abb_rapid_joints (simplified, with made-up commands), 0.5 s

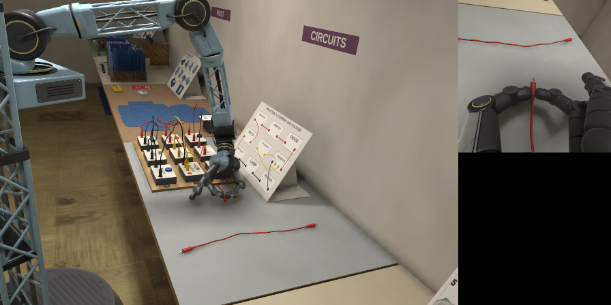R joints 31 74 4 90 115 -61 64, 480 -463 41, -57 -54 -62, -75 65 13, 4, tips 0 -17 159, 30 98 175, 0 10 160, -30 109 169. Torso joints 707. Base. Camera -431 -1201 712, 72 58 -39, 65 -75 8
MoveAbsJ [31.3,74.1,3.8,90.4,114.7,-60.8,64.5], v10, fine, tool0;
g_MoveTo 3.8;
Set_thumb [0.0,-17.1,158.9];
Set_index [30.3,98.0,174.5];
Set_middle [0.0,10.0,160.3];
Set_ring [-30.3,108.8,169.0];
Set_torso [707.2];
Set_base [0.0,0.0,0.0];

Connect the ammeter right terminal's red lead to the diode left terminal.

MoveAbsJ [45.0,58.7,18.3,105.8,105.8,-45.7,61.2], v200, fine, tool0;
g_MoveTo 0.0;
Set_thumb [0.0,-0.6,147.4];
Set_index [30.3,93.4,176.7];
Set_middle [0.0,-15.0,142.5];
Set_ring [-30.3,99.1,174.9];
